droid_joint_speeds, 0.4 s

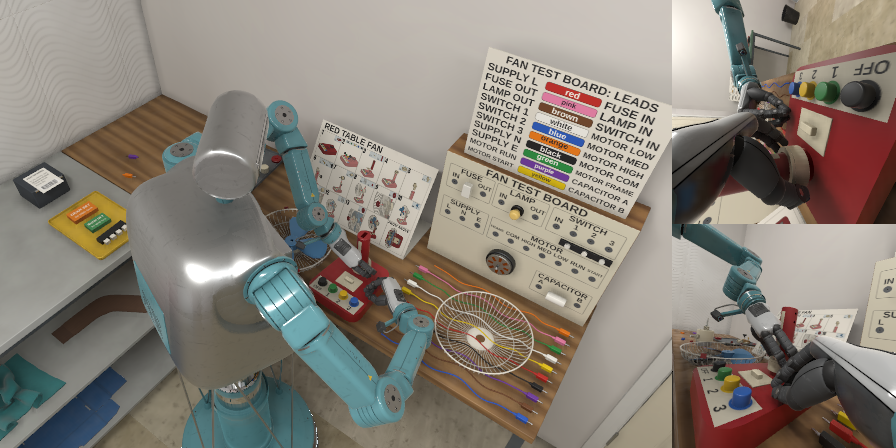R joints 26 42 -47 87 130 -47 -63, 394 -92 53, -22 72 -66, 57 65 51, 0, tips 14 41 123, 22 50 125, 4 50 124. L joints 95 18 -131 114 2 -41 53, 427 -6 66, 57 2 -82, -5 100 0, 64, tips 15 -7 124, 22 -86 125, 4 -86 126. Torso joints 349. Base. Camera -235 -810 1281, 41 57 -71, 83 -56 2

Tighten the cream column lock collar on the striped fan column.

[0.00, -0.01, 0.00, -0.01, 0.00, 0.00, -0.01, 1.00, 0.000, 0.003, 0.001, 0.000, 0.000, 0.000, 0.000, 0.000, 0.000, -0.62, -0.33, 0.66, -0.21, 0.50, -1.53, 0.18, 0.33, 0.000, 0.000, 0.000, 0.000, 0.000, 0.000, 0.000, 0.000, 0.000, 0.003, 0.000, 0.000, 0.000]
